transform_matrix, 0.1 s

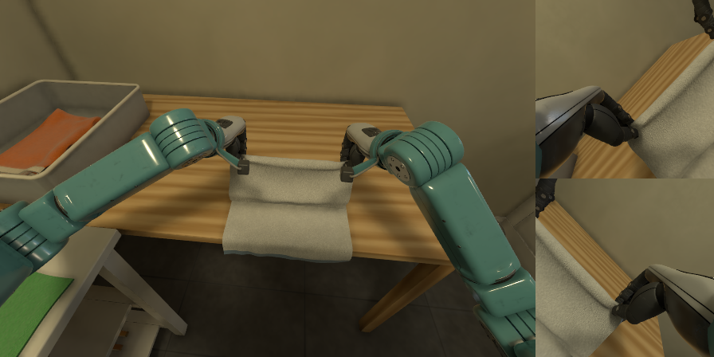R 603 -130 141, 32 5 -95, 94 15 32, 2, tips 18 34 125, 21 52 126, 6 50 125. L 604 117 141, 32 -5 -95, -93 15 -32, 2, tips 18 -32 125, 22 -50 125, 7 -49 126. Base. Head 6 46. Camera 186 8 495, 69 7 -72, 10 -99 0
right matrix: -0.154 0.936 0.318 0.603 0.988 0.146 0.050 -0.130 0.000 0.322 -0.947 0.141; gripper: 0.002; thumb: 0.018 0.034 0.125; index: 0.021 0.052 0.126; middle: 0.006 0.050 0.125
left matrix: -0.159 -0.934 0.320 0.604 -0.987 0.150 -0.053 0.117 0.001 -0.324 -0.946 0.141; gripper: 0.002; thumb: 0.018 -0.032 0.125; index: 0.022 -0.050 0.125; middle: 0.007 -0.049 0.126
base: 0.000 0.000 0.000
head: 0.101 0.800

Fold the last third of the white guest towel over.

right matrix: -0.137 0.946 0.294 0.630 0.991 0.130 0.042 -0.132 0.002 0.297 -0.955 0.144; gripper: 0.000; thumb: 0.019 0.065 0.111; index: 0.019 0.032 0.117; middle: 0.005 0.040 0.119
left matrix: -0.142 -0.945 0.295 0.631 -0.990 0.136 -0.042 0.118 -0.001 -0.298 -0.955 0.144; gripper: 0.000; thumb: 0.018 -0.064 0.112; index: 0.018 -0.029 0.115; middle: 0.005 -0.038 0.120
head: 0.100 0.799
